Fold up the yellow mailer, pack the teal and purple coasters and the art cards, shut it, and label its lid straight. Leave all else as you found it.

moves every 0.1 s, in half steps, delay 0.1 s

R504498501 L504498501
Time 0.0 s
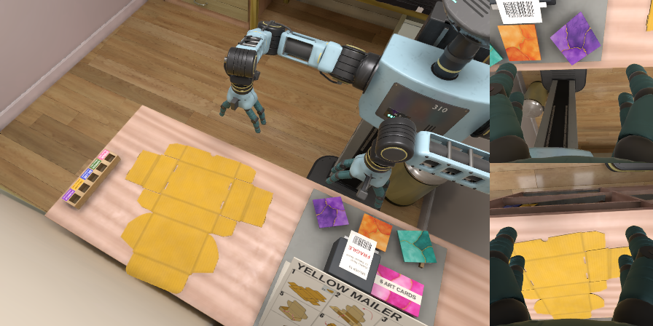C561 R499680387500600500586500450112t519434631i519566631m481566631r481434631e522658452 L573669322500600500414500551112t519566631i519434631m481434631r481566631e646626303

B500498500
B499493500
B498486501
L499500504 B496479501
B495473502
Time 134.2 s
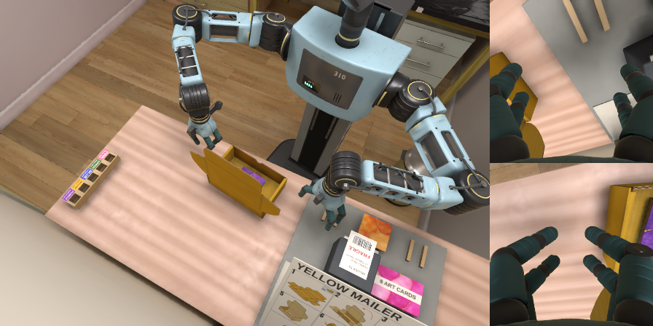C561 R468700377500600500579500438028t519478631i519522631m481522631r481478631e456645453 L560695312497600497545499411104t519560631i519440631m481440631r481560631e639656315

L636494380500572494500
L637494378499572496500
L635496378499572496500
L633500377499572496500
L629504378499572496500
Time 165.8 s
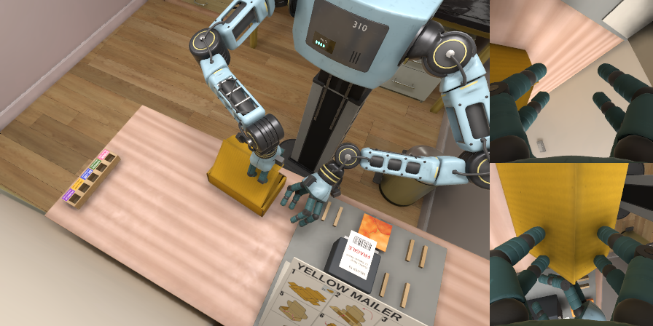C561 R516685345509599512556485581054t519465631i519535631m481535631r481465631e477633407 L533698311441568456518458411057t519537631i519464631m481464632r481536631e637643321

L421504436518562455500
L416508456519564457500
L411514475520566462500
Rm500497500 L405520498521566466500
L402526518520562472500
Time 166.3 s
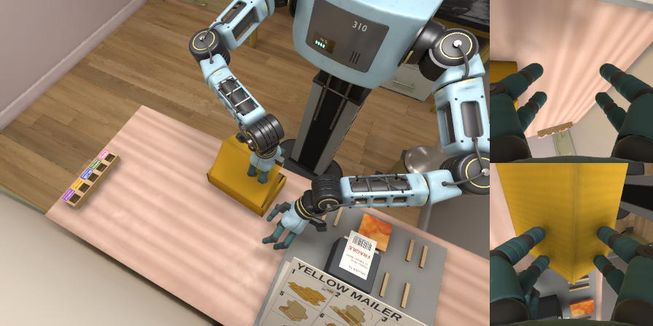C561 R516685345509599512556485581054t519465631i519535631m481535631r481465631e477633407 L517701300454588488468471410059t519538631i519462631m481462631r481538631e614636315

L398530534515544481500
L404532543509526490500
L432526547
L466518545
L492510539
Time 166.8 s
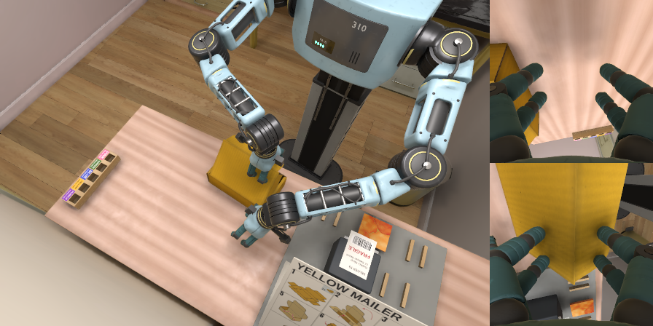C561 R516685345509599512556485581054t519465631i519535631m481535631r481465631e477633407 L499706307463593507444484419059t519538631i519462631m481462631r481538631e592639321

L503506536
Ri500496499m500498500 L506504533
L507504531
L505502522
R498502499498500501500 L504502517
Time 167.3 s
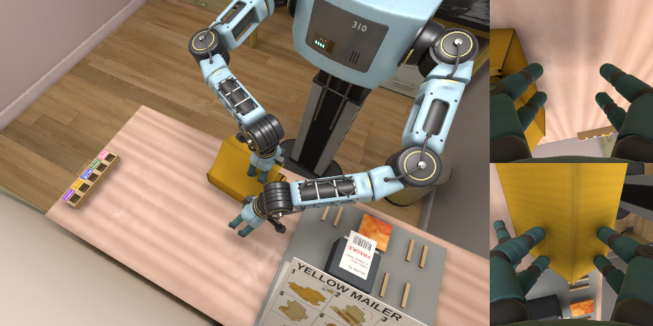C561 R516685345509599512556485581054t519465631i519535631m481534631r481465631e477633407 L499708313463593506444483419059t519538631i519462631m481462631r481538631e594640320

R498506501495500505500
R499510504490500508500e492496506
R499520504487498509500i500496500 Li500496500
R497528503485498511500
R497534503482498512500i500497500 Li500494500
